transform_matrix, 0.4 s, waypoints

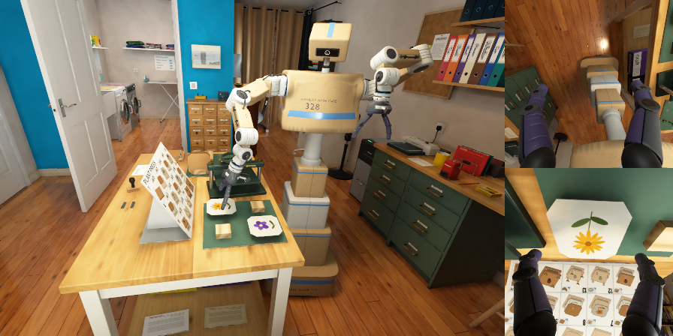R 434 -503 882, 5 -37 -93, 99 15 0, 126, tips 0 -81 142, 0 81 143. L 389 128 1183, 0 0 -100, 0 -100 0, 126, tips 0 75 146, 0 -74 147. Base. Camera 1378 -403 1464, -91 3 -41, 1 100 5
right matrix: -0.143 0.988 0.053 0.434 0.915 0.153 -0.372 -0.503 -0.376 -0.005 -0.927 0.882; gripper: 0.126; thumb: 0.000 -0.081 0.142; index: 0.000 0.081 0.143
left matrix: 1.000 0.000 -0.002 0.389 0.000 -1.000 0.002 0.128 -0.002 -0.002 -1.000 1.183; gripper: 0.126; thumb: 0.000 0.075 0.146; index: 0.000 -0.074 0.147
base: 0.000 0.000 0.000

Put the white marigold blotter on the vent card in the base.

right matrix: -0.140 0.988 0.060 0.433 0.917 0.153 -0.368 -0.505 -0.373 0.004 -0.928 0.842; index: 0.000 0.081 0.142
